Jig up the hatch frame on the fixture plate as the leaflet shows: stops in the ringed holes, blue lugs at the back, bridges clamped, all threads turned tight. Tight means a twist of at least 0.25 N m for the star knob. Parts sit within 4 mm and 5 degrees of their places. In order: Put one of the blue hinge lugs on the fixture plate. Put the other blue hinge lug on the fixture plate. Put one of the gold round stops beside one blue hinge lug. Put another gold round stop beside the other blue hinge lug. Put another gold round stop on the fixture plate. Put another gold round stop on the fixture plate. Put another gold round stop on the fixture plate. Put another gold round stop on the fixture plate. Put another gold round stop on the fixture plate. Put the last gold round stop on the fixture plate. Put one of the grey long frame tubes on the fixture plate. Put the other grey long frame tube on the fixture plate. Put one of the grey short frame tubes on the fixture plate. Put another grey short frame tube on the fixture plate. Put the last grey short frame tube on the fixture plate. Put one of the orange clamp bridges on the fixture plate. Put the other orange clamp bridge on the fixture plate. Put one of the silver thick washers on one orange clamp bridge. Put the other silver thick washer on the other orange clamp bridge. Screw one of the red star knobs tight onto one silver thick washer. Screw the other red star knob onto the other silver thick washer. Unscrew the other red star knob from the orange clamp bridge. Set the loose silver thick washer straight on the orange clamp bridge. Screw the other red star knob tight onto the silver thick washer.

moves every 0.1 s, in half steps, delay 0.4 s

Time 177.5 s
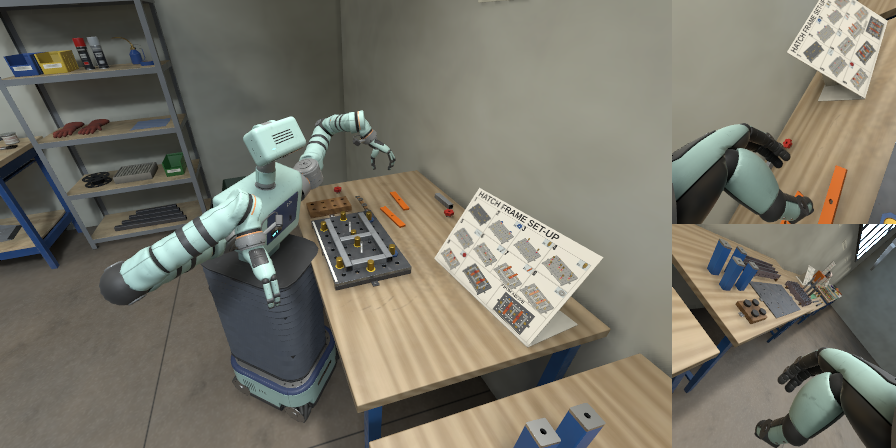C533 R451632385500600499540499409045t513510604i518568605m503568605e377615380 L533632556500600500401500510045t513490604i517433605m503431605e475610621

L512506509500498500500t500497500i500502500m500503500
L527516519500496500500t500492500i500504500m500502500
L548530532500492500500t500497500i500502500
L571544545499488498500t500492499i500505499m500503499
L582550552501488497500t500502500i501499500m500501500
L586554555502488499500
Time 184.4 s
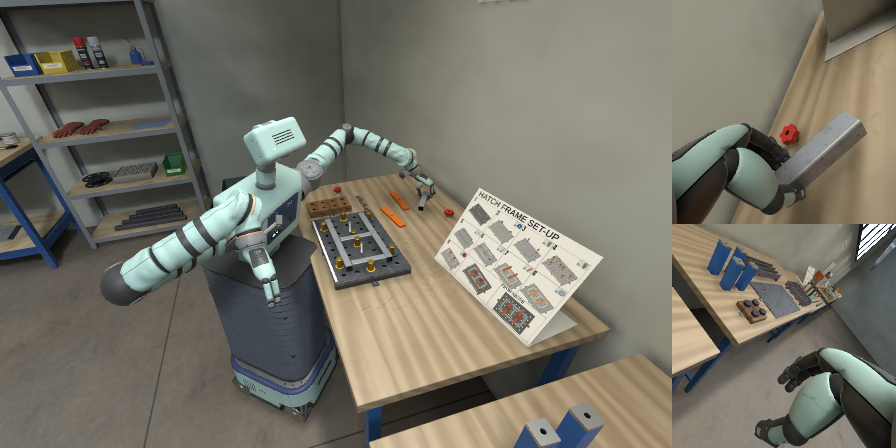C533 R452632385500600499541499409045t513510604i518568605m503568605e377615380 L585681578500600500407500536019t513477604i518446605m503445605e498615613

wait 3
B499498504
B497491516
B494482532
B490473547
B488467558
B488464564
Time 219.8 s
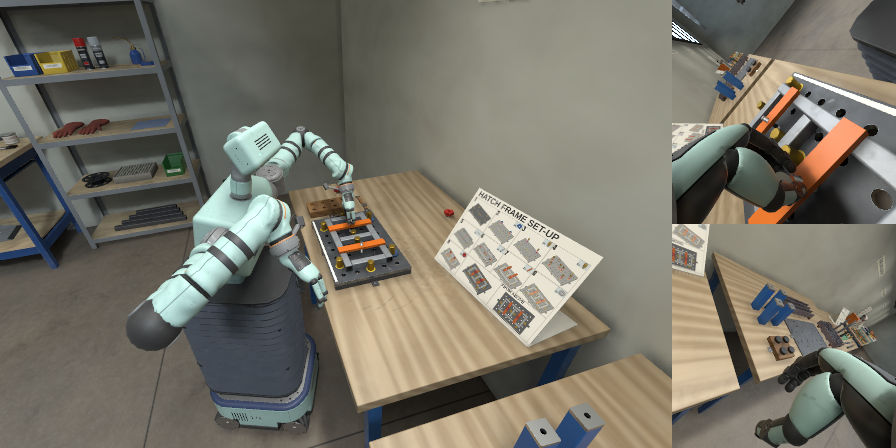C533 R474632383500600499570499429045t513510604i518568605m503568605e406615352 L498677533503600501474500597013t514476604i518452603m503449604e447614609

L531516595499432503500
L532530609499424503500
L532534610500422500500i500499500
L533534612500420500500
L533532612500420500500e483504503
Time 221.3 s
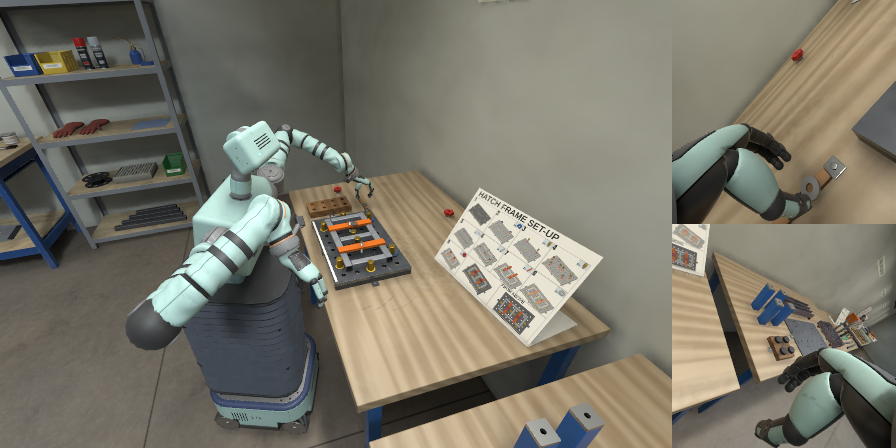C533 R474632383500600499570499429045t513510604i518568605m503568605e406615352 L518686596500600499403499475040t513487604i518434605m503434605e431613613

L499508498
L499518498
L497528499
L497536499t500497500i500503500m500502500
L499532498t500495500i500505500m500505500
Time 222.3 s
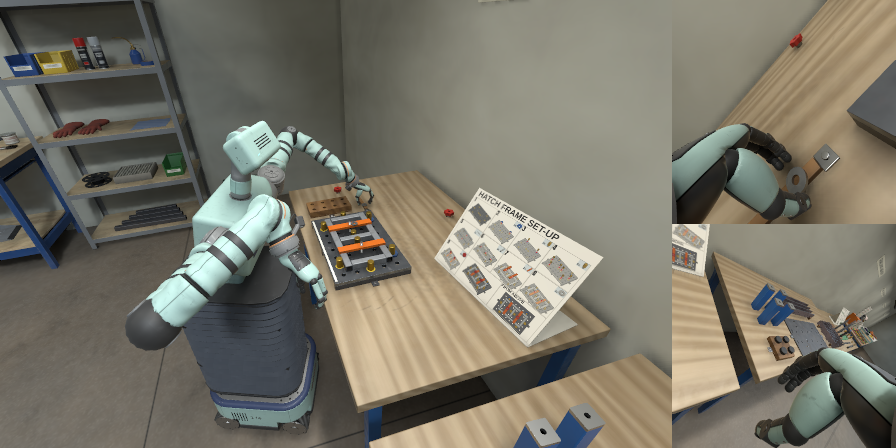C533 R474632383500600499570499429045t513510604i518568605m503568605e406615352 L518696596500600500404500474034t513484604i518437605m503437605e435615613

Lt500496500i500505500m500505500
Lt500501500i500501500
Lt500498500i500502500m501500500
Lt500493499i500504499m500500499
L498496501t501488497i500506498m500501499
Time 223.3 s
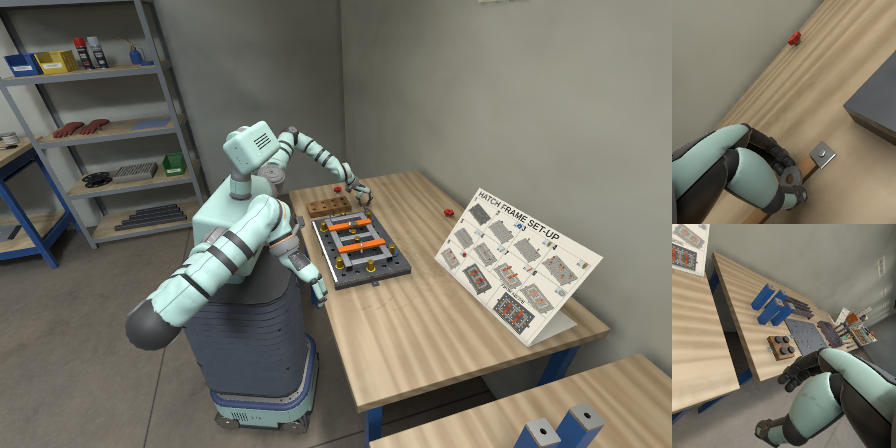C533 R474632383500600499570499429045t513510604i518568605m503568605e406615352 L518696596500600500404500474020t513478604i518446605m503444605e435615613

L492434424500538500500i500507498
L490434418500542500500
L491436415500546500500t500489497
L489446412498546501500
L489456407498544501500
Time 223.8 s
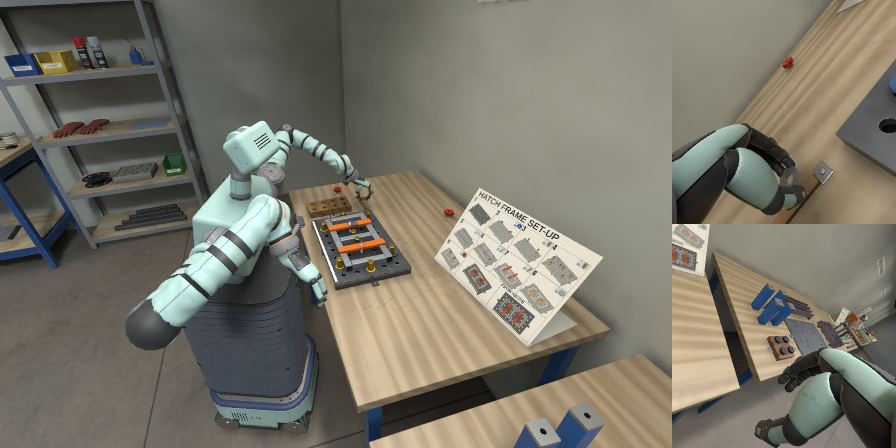C533 R474632383500600499570499429045t513510604i518568605m503568605e406615352 L517682586500600500400500492019t513478604i517447605m503445605e430612613

L489472403497544499500
L488486397497546499500
L488494394500546500500
L488496394500546500500
L488498394498544501500e577500473
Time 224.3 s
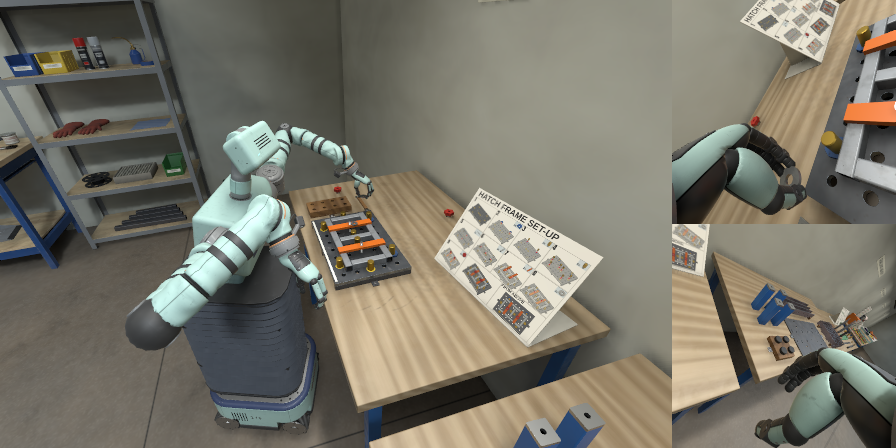C533 R474632383500600499570499429045t513510604i518568605m503568605e406615352 L515668562500600501406500533019t513478604i518447605m503445605e435612612

L487502395498544501500
L487506395497544499500
L488512397497544499500
L488516397498544501500
L489518398498544501500
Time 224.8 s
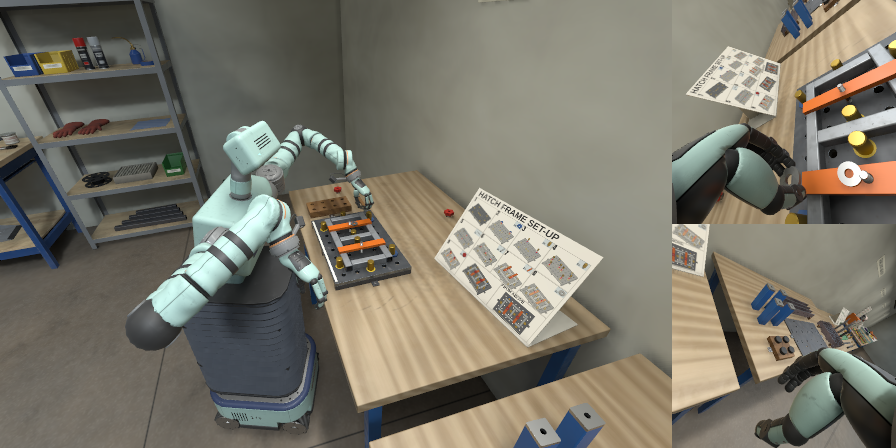C533 R474632383500600499570499429045t513510604i518568605m503568605e406615352 L512668533500600501428500569019t513478604i518447605m503445605e454612606

L489522412499538498500
L490524430499530498500
L492520457497520499500
L496516481
Lt501489498m501505498
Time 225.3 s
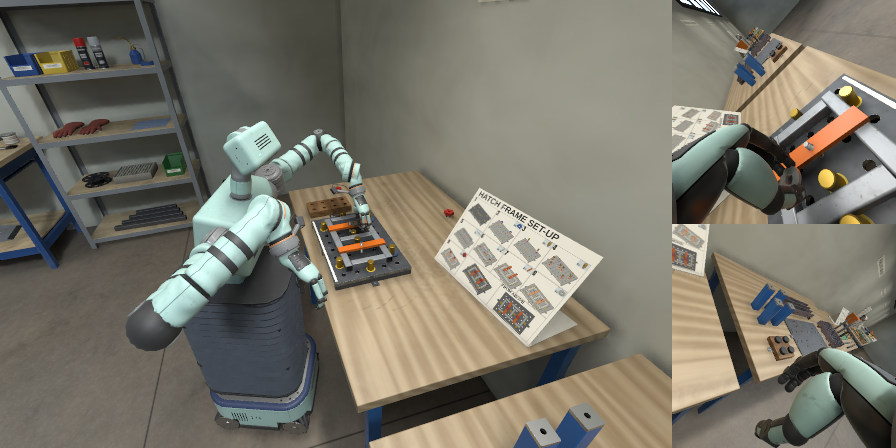C533 R474632382500600499570499429045t513510604i518568605m503568605e406615352 L509672505500600501462499593019t513478604i518447605m503445605e476617592

hold
hold
L498498501
L498498501500502500500
hold
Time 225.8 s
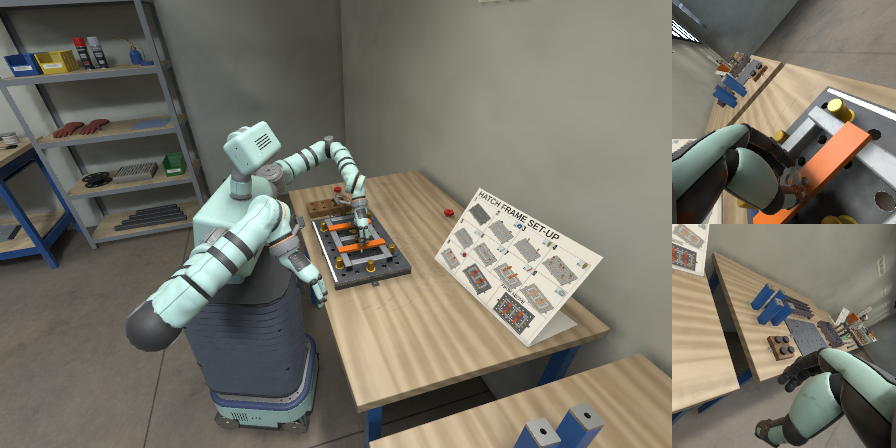C533 R474632382500600499570499429045t513510604i518568605m503568605e406615352 L509677497500600500474500596019t513478604i518447605m503445605e481620588

L496500500502500499500
L492504498504498495500
L494508497505500493500
L497508499e505496493
L498510501
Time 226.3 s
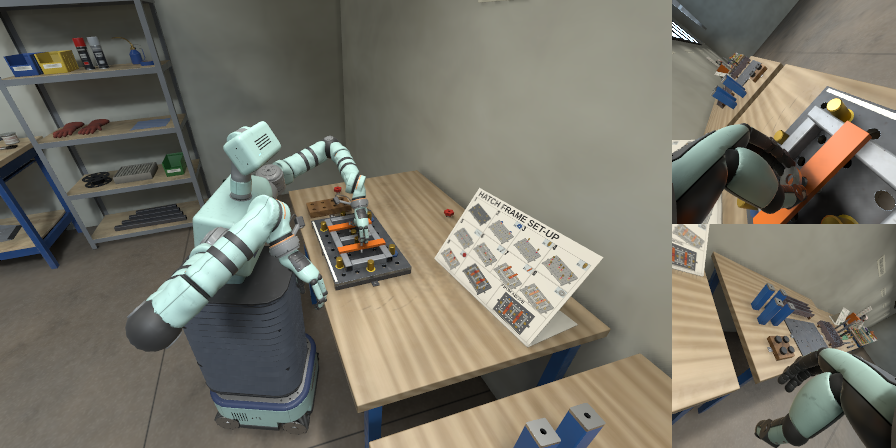C533 R474632382500600499570500429045t513510604i518568605m503568605e406615352 L508677496501600500474500597019t513478605i518447605m504445605e481620588

L497512502
L497510502
hold
hold
L499504503i500505499
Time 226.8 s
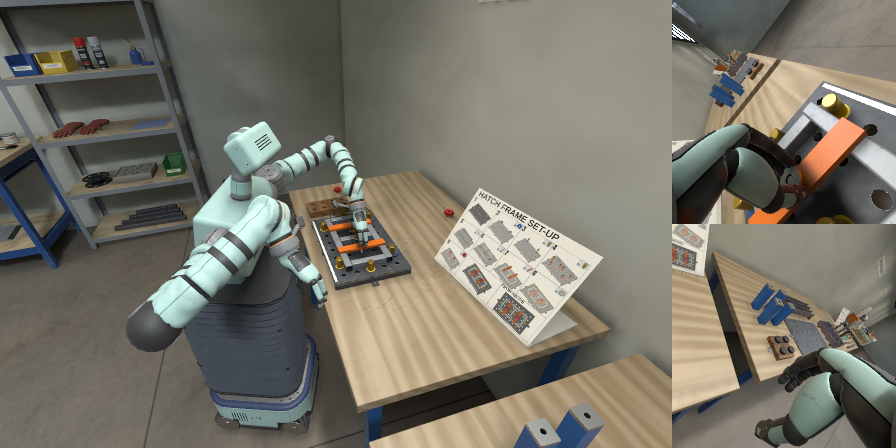C533 R474632382500600499570500429045t513510604i518568605m503568605e406615352 L508680496504600502474499597019t513478605i518447605m504445605e482620586

hold
Lt500494499i500502500m500502499
Lt500500499i499500500m500501500
Lt500501500i500499500m500499500
Lt500501500i500498500m500498500
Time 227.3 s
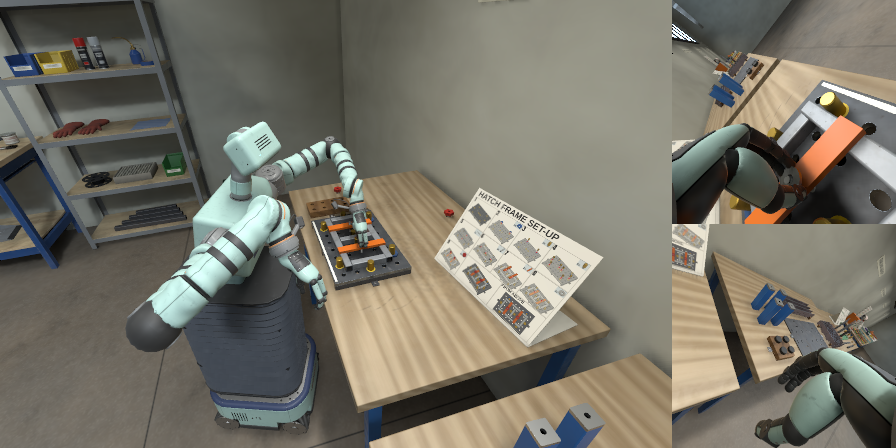C533 R474632382500600500570500429045t513510604i518568605m503568605e406615352 L508681496504600502474499597019t513478605i518447605m504446605e482620587

L499496503t500501500i500497500m500497500
L499484503t500502500i500496500m500496500
L498460501t500504500i500493500m500494500
L497436502t500509500i500488501m500490500
L493424513500492500500m500491500
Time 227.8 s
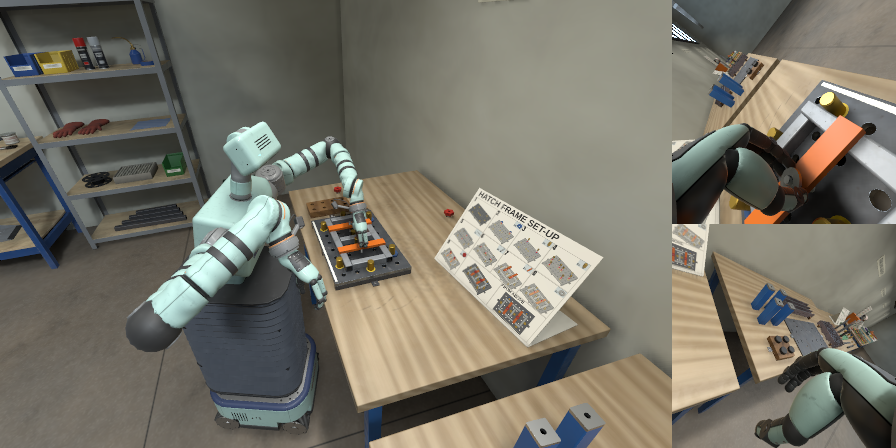C533 R474632382500600499570500429045t513510604i518568605m503568605e406615352 L508680496504600502474499597023t513481605i518446605m504444605e482620587

L491424533500480500500t500505500i500493500
L485430559499466503500
L480440587499450503500
L478446604499440503500
L476448608499436503500
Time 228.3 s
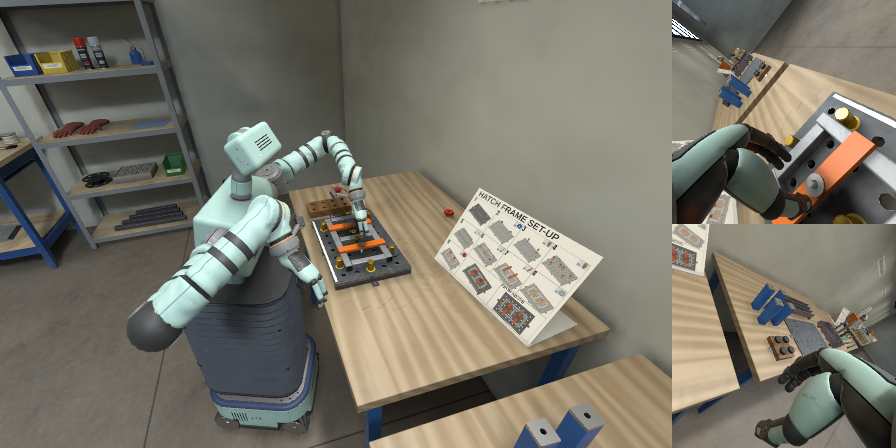C533 R474632382500600500570500429045t513510604i518568605m503568605e406615352 L507665499504600503467499594043t512489605i518433606m504433605e476612590

L475450611501434502500
L475450611501432502500
L475450611498432501500
L475450611498434501500
L476448612501434502500
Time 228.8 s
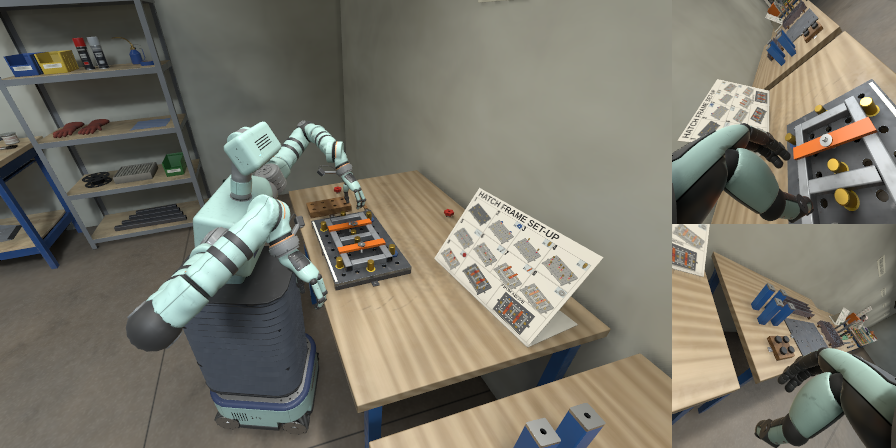C533 R474632383500600500570500429045t513510604i518568605m503568605e406615352 L501650526501600502422499563045t512490605i518432605m504432605e449607606

L476448612501434502500
L477456602501438502500
L480468587501446502500e468514504
L487482562501462502500
L492496534503480501500
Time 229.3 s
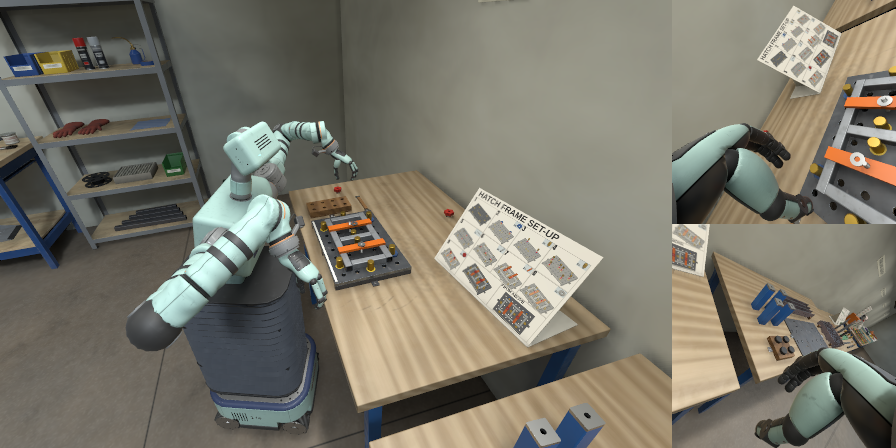C533 R474632383500600499570500429045t513510604i518568605m503568605e406615352 L495636557500600500400500505045t512490605i518432605m504432605e425612613

L496502514503490501500
L498500504
L498498501
hold
hold
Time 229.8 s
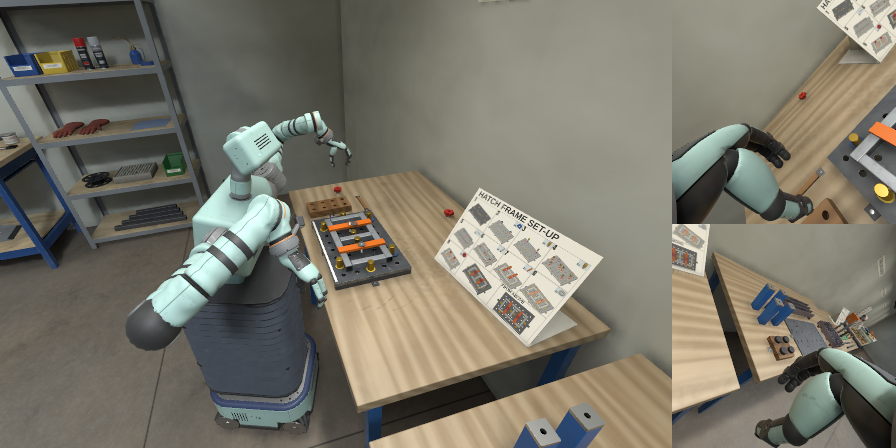C533 R474632383500600499570499429045t513510604i518568605m503568605e406615352 L492633571499600499403499475045t512490605i518432605m504432605e418615614

B500501502
B501503508
B503506517
B505509526
B506513535
B508516543
B509519551
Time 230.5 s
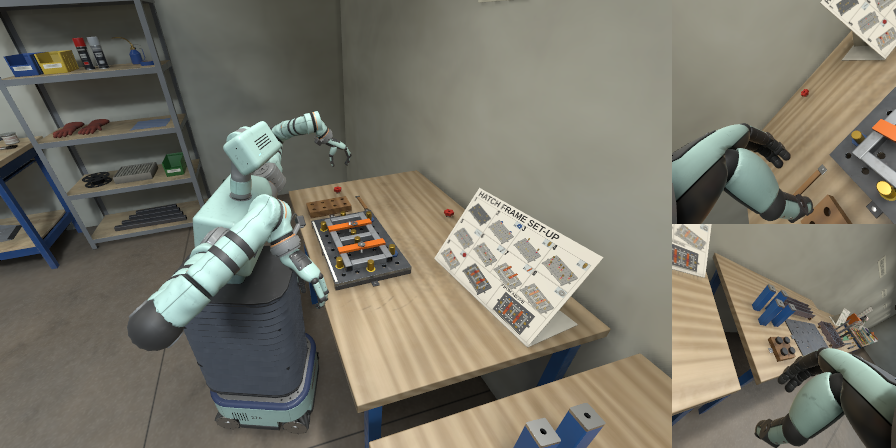C533 R476632384500600500571500430045t513510604i518568605m503568605e411615353 L491633573499600500404499473045t512490605i518432605m504432605e416615616

B509521558
B510523563
B512526569
B512527573
B512528576
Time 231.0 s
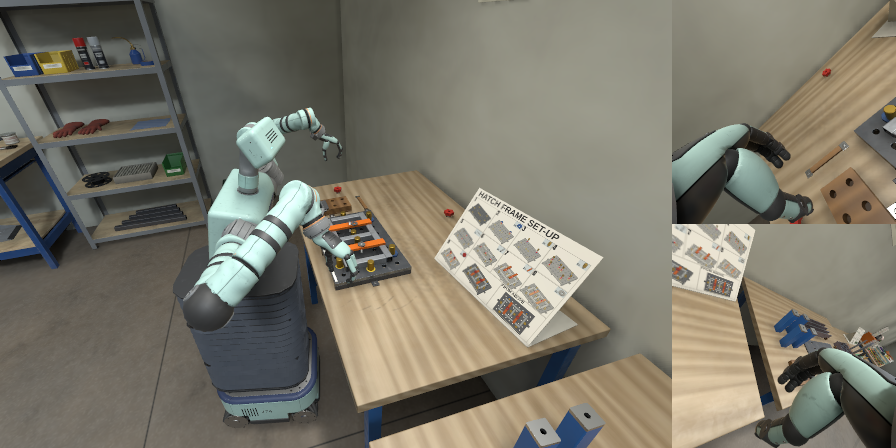C533 R496632408500600500582500442045t513510604i518568605m503568605e438615368 L480633596499600500409499458045t512490605i518432605m504432605e397615627

B512530579
B513530580
B513530580
B512529579
B512529577
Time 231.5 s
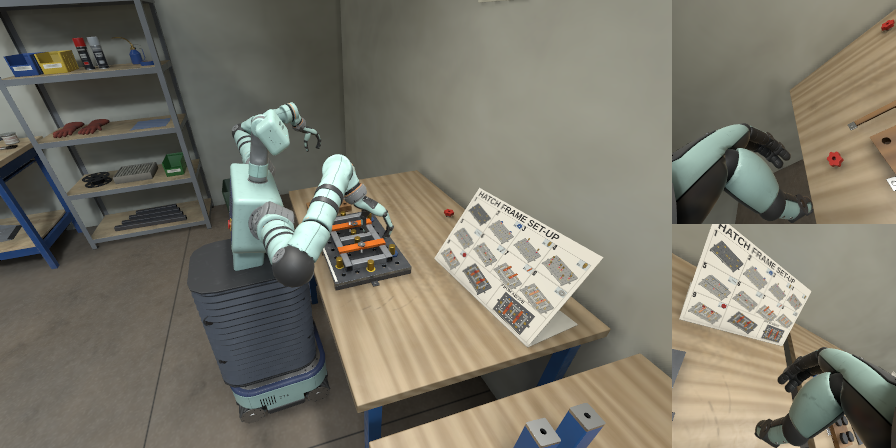C533 R520632454500600500594500467045t513510604i518568605m503568605e476615400 L453633631499600499424499435045t512490605i518432605m504432605e364615637

B512528574
B511526570
B510524566
B510522560
B509519552
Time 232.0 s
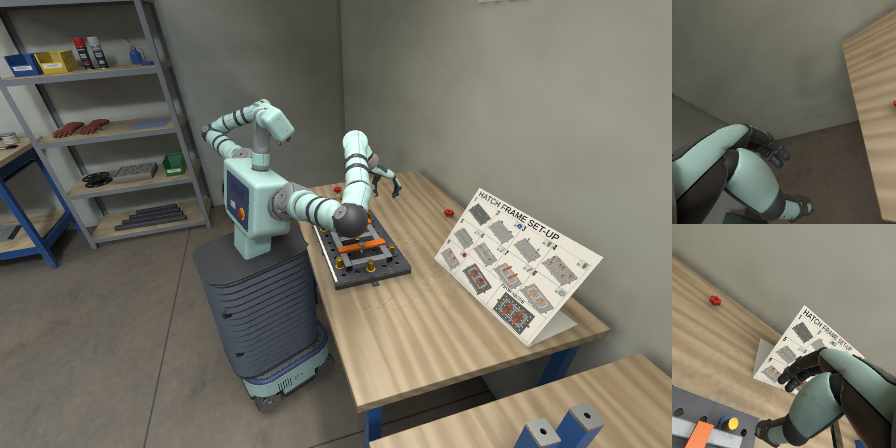C533 R530632510500600500600500497045t513510604i518568605m503568605e504615445 L413633658499600499447499415045t512490605i518432605m504432605e327615638

B508516545
B506514537
B505511529
B504507520
B502504511
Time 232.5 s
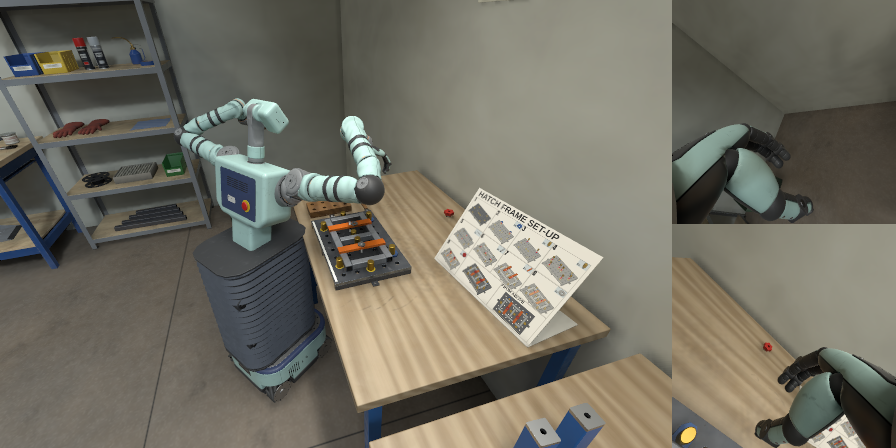C533 R526632553501600500598499520045t513510604i518568605m503568605e516615482 L378633671500600499468499405045t512490605i518432605m504432605e301615631

hold
hold
hold
hold
hold
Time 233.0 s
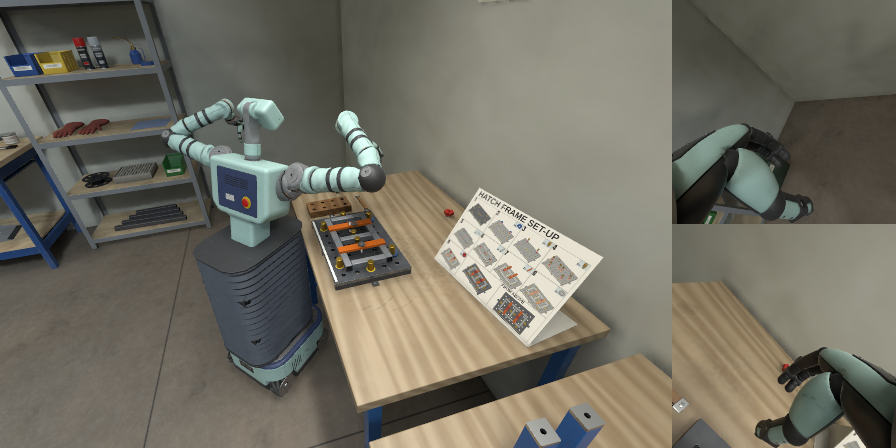C533 R523632568501600500596499528045t513510604i518568605m503568605e518615493 L365633673500600499476499403045t512490605i518432605m504432605e293615628

R515506498t500498500i500502500m500502500
R537518497500502500500t500496500i500504500m500504500
R564534496500506500500e490508483
R590548497500506500500e489508481
R605556496502506499500e494514490
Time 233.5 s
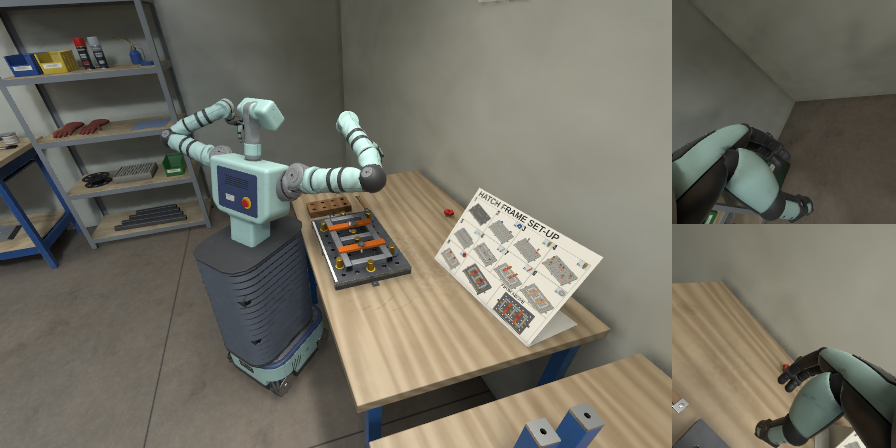C533 R523632568501600500596499528045t513510604i518568605m503568605e518616493 L365633673500600499476499403045t512490605i518432605m504432605e293615628

R611558497502508499500e501512497
R613558496501508497500
R613560496501508497500
R611560497502508496500
R613558496502508496500
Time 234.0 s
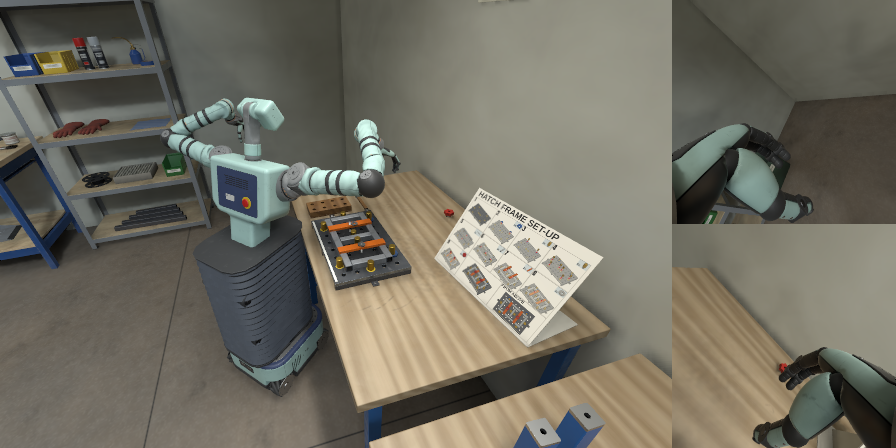C533 R546645567499600499597501523052t512507604i518572605m503572605e516619490 L366633673500600499476499403045t512490605i518432605m504432605e293615628

R613558496501508497500
R613558496501508497500
R613558496502508496500
R609558498502508496500e533504583
R598556498501506497500e532520585
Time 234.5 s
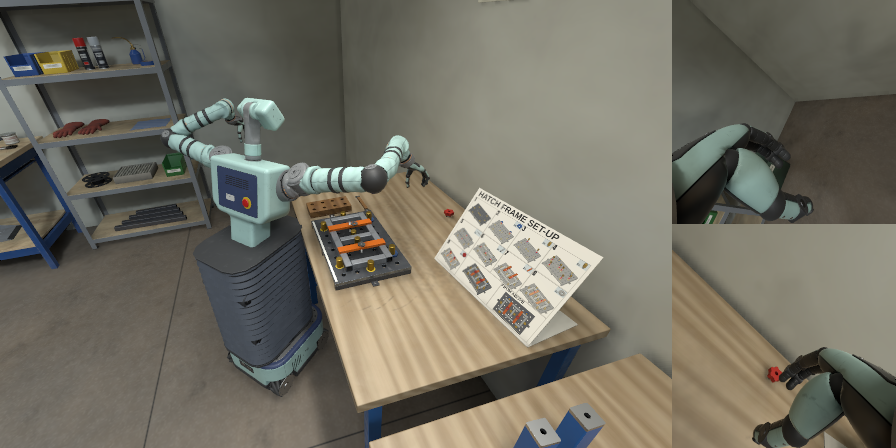C533 R577662567499600499599501515053t512507604i518572605m503572605e521613499 L366633673500600499476499403045t512490605i518432605m504432605e293615628

R579554497501504497500
R550536499502504496500
R522522499
R504508500
hold
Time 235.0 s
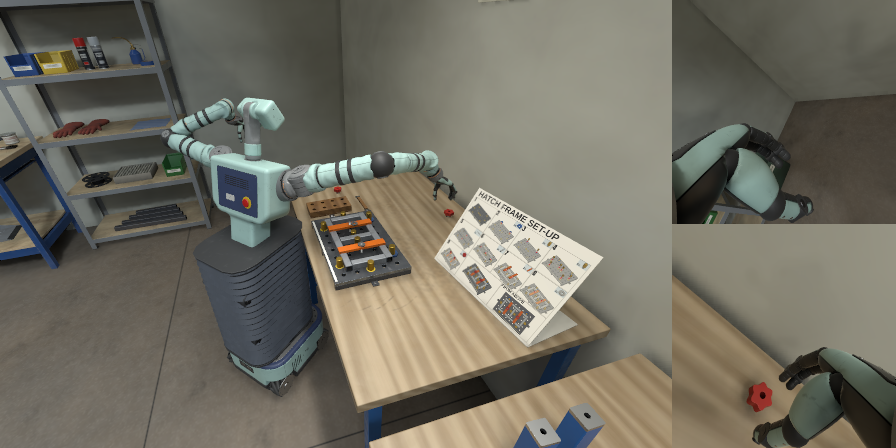C533 R606679567498600499600502509053t512507604i518572605m503572605e529615521 L366633673500600499476499403045t512490605i518432605m504432605e293614628

hold
R500496500499500498500
hold
R497498499
R496506498
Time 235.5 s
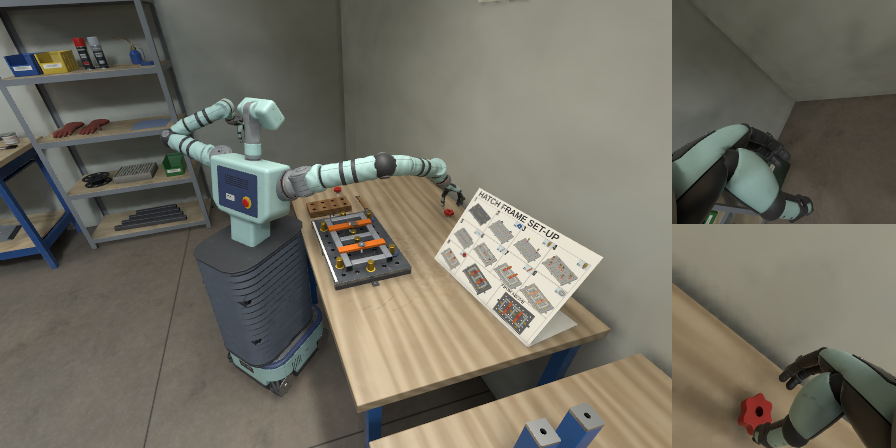C533 R611684566499600500600500507053t512507604i518572605m503572605e530617524 L366633673500600499476499403045t512490605i518432605m504432605e293614628

R496514498
R496528498
R496536498t500504500i500497500m500497500
R496532498t500506500i500494500m500495500
R497520499m500495500
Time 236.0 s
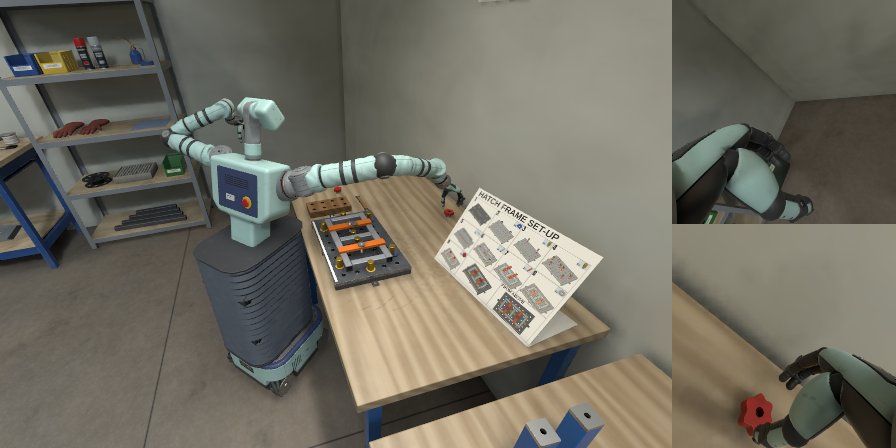C533 R612686566500600500600500507053t512507604i518572605m503572605e530618524 L366633673500600499476499403045t512490605i518432605m504432605e293614628

R497508499t500505500i500495500m500495500
Rt500504500i500495500m500495500
Rt500504500i500495500m500495500
Rt500504500i500495500m500495500
Rt501500500i500499500m500499500
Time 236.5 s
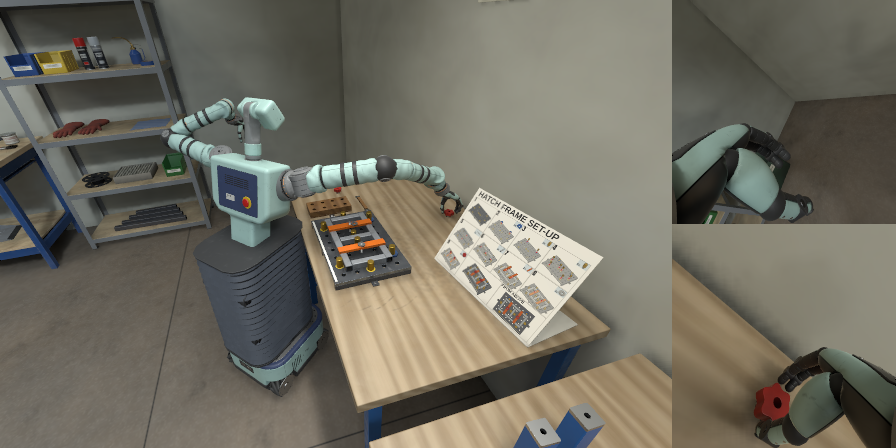C533 R611694566500600500600500507043t513511604i518567605m503567605e531621526 L366633673500600499476499403045t512490605i518432605m504432605e293614628

Rt501508499i500496499m500499499
Rt501515497i500492498m500497498
Rt501520496i500489498m500494499
Rm500494499
R497494499t501519496i499487498m500492499
hold
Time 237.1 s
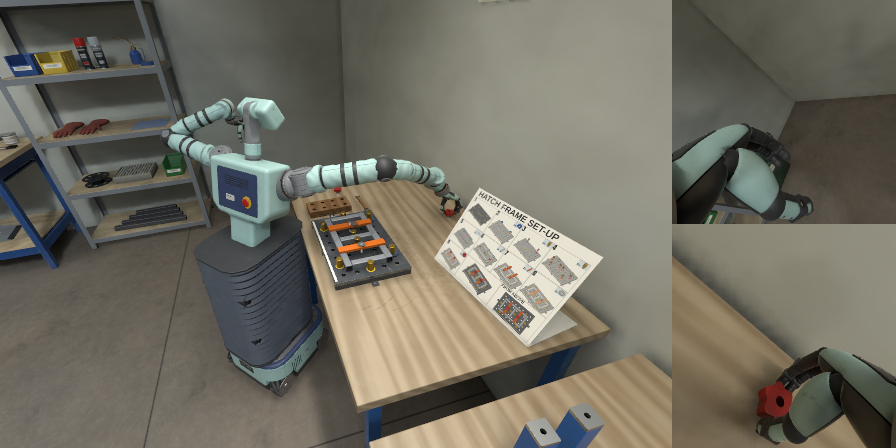C533 R611694566500600500600500507037t513514604i518563605m503563605e531621526 L366633673500600499476499403045t512490605i518432605m504432605e293614628

R497496499i499487497
hold
hold
R497484499
R496468500
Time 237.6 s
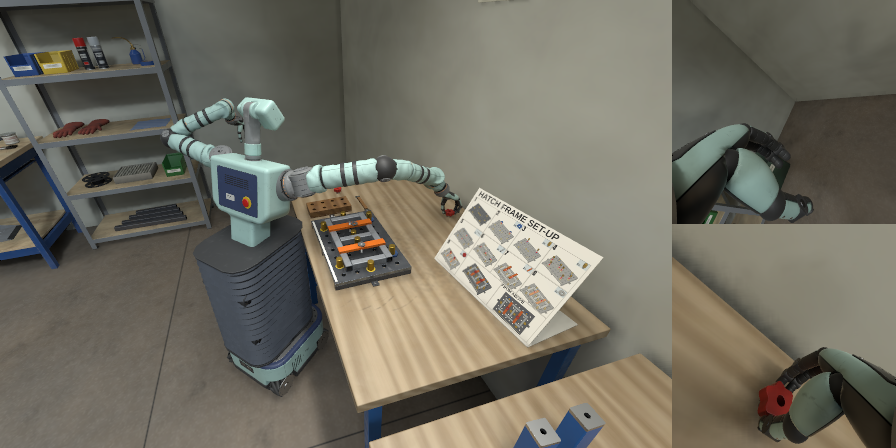C533 R611694566500600500600500507034t513515604i518562605m503562605e531621526 L366633673500600499476499403045t512490605i518432605m504432605e293614628

R489448497500498500500
R480434493500496500500
R458434487500494500500
R436440481500492500500
R418446477500490500500
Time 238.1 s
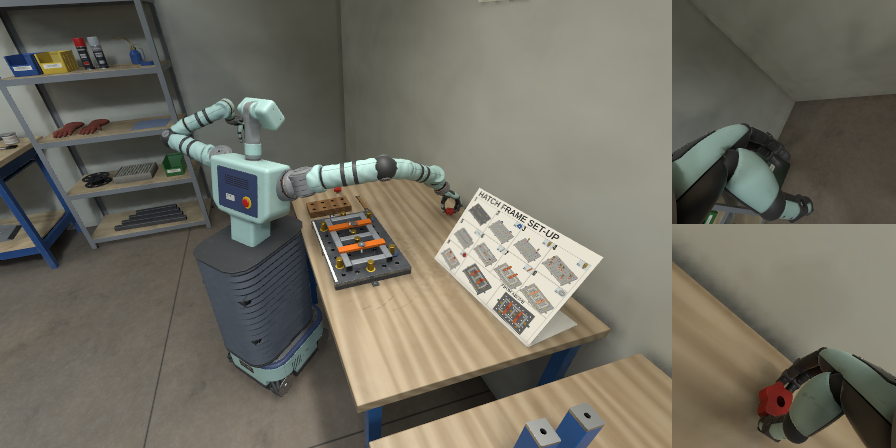C533 R611690566500600500600500508034t513515604i518562605m503562605e530618523 L366633673500600499476499403045t512490605i518432605m504432605e293614628

R410452475501490502500
R409456473499488503500
R416458477499488503500
R437466483499492503500e471518450
R459478489499496503500e484516472
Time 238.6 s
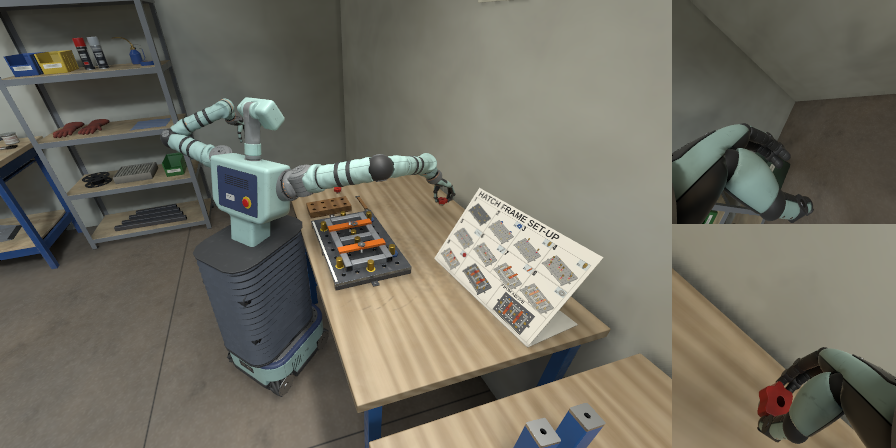C533 R596674562501600500599499515034t513515604i518562605m503562605e522613501 L366633673500600499476499403045t512490605i518432605m504432605e293614628

R478490494
hold
hold
hold
B500501499
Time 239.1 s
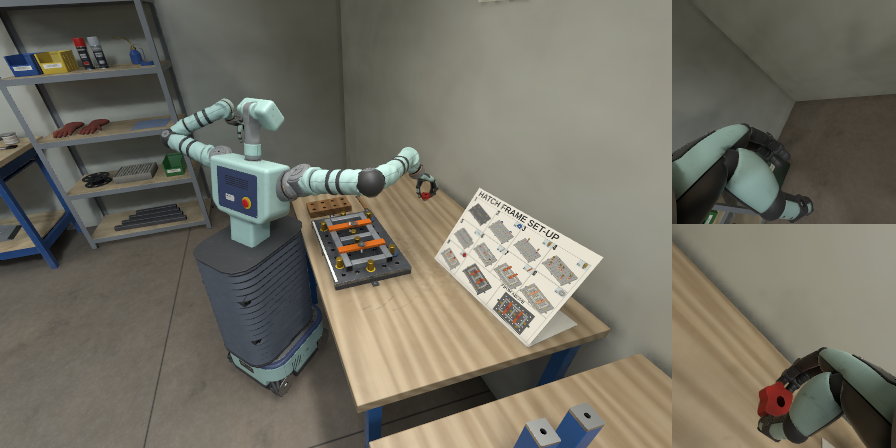C533 R579666557501600500598499522034t513515604i518562605m503562605e515617489 L366633673500600499476499403045t512490605i518432605m504432605e293614628

B495506492
B488516478
B480528462
B474538449
B470544440
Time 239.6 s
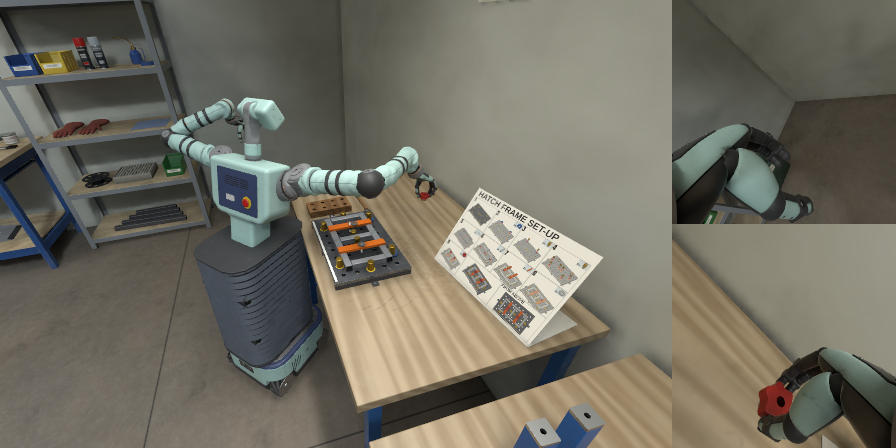C533 R578666556500600499598500522034t513515604i518562605m503562605e513617487 L366633673499600499476499403045t512490605i518432605m504432605e293615629

B468548436
B468548436
R504500502 B470544440
B475537449
B481528462
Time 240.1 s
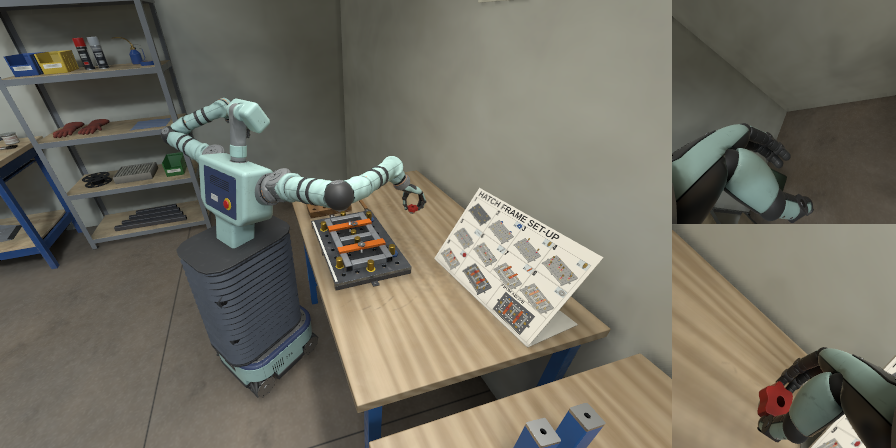C533 R554665524500600500600500504034t513515604i518562605m503562605e474617466 L365633676500600499459499409045t512490605i518432605m504432605e286615648

B488516478
hold
hold
hold
hold
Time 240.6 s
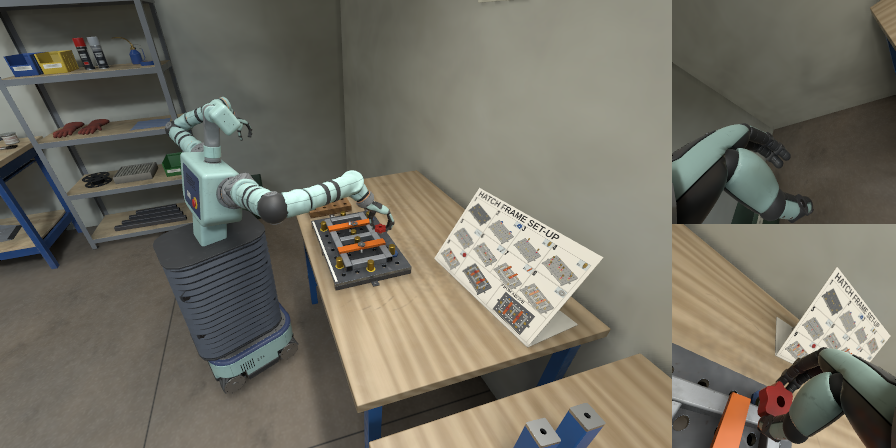C533 R522665495500600499599500485034t513515604i518562605m503562605e439617454 L366633681500600499443499418045t512490605i518432605m504432605e284614666

hold
hold
hold
hold
R483502503500498500500
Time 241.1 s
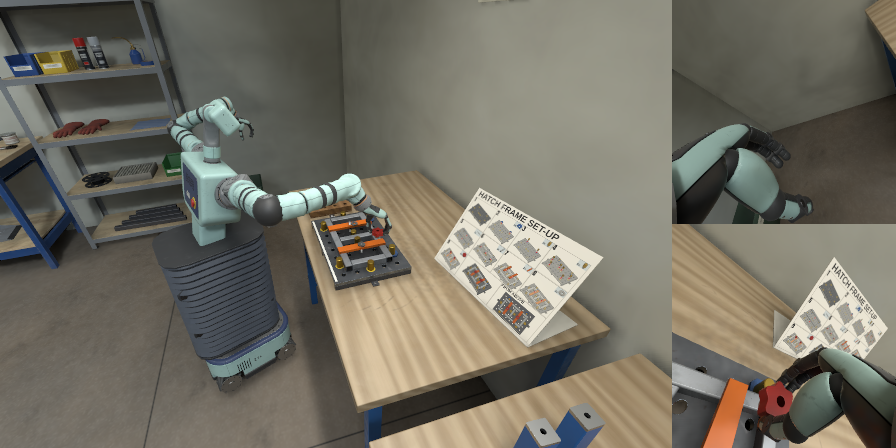C533 R523666494500600499599500485034t513515604i518562605m503562605e439617454 L368633680499600499442499418045t512490605i518432605m504432605e283615665

R462506506500494500500
R445514508502492499500
R439520509502492499500
R454520508501494502500
R475516505501496502500
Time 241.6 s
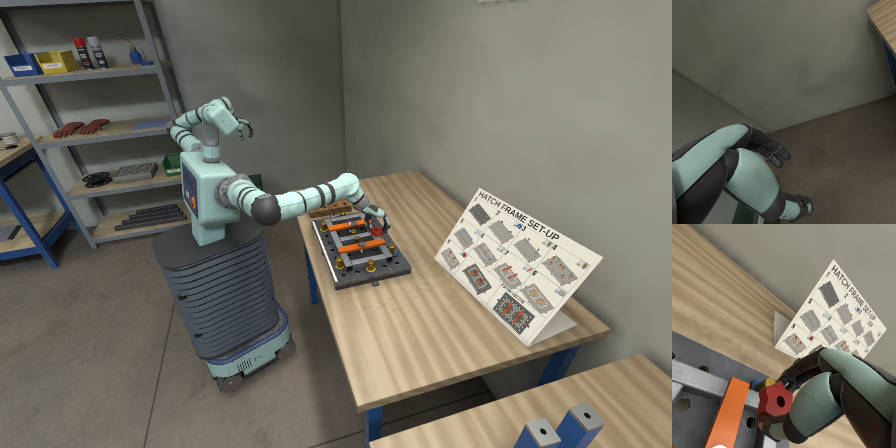C533 R520667495500600499599500486034t513515604i518562605m503562605e436618452 L367633680499600499442499418045t512490605i518432605m504432605e283614666

R491508500
R497500499
hold
hold
hold
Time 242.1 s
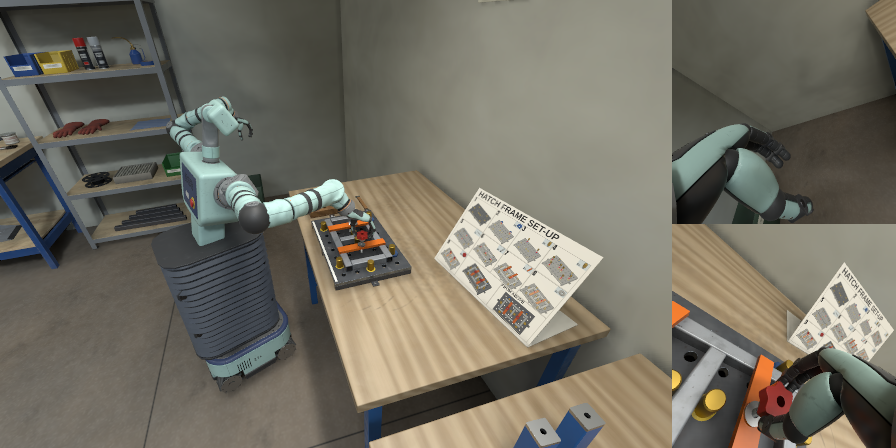C533 R509672497500600500600500491034t513515604i518562605m503562605e430621449 L367633680499600499442499418045t512490605i518432605m504432605e283614666

hold
R499496498
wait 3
R497504499498500501500t500520495m501492497
R498508501
R498508501498500501500
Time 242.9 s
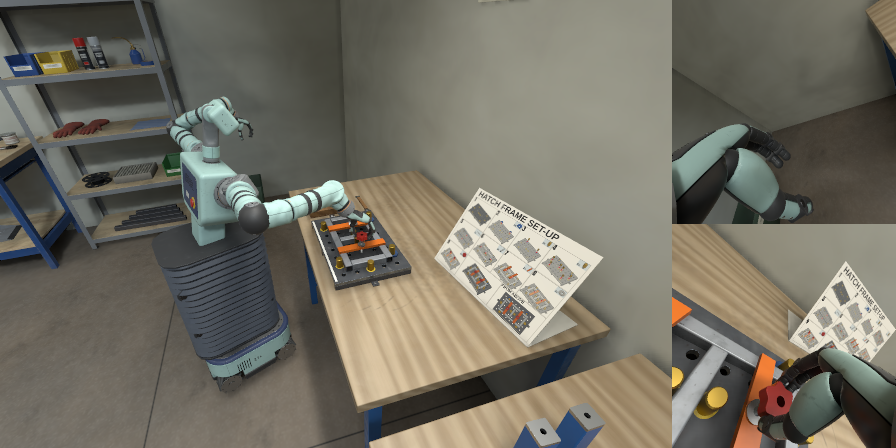C533 R509672497500600500600500491034t513515604i518562605m503562605e430621449 L367633680499600499442499418045t512490605i518432605m504432605e283614666

R497506499
R497504499500502500500
R497504499500504500500
R499500498500504500500
R499500498500512500500t502521495m500493498
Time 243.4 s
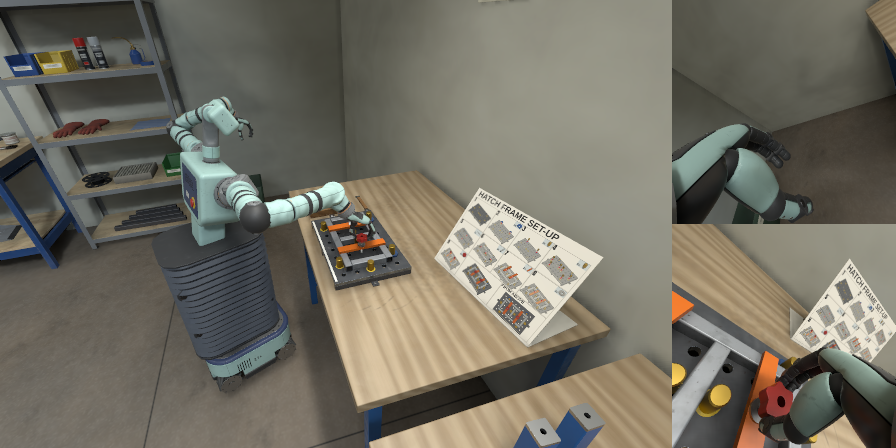C533 R509674497499600499600501491034t511515604i518561605m504562605e431620449 L367633680499600499442499418045t512490605i518432605m504432605e283614666

R499500498501552502500e533490518
R500500496501594502500
R501500497500614500500
R501500497497618499500
R499500498498618501500t503521495
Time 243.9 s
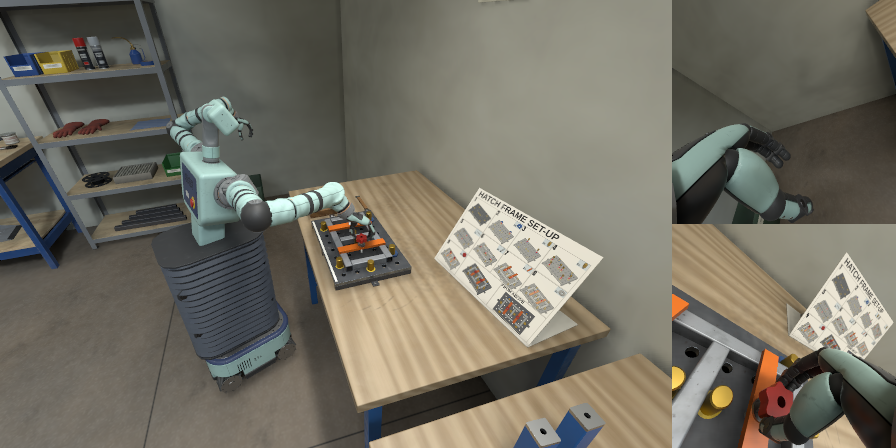C533 R509675497499600500596501473034t511515604i518562605m504562605e434619451 L367633680499600499442499418045t512490605i518432605m504432605e283614666

R498500497498618501500e570480575
R498500497498618501500
R499500498500618500500
R499500498500618500500
R497500499498618501500
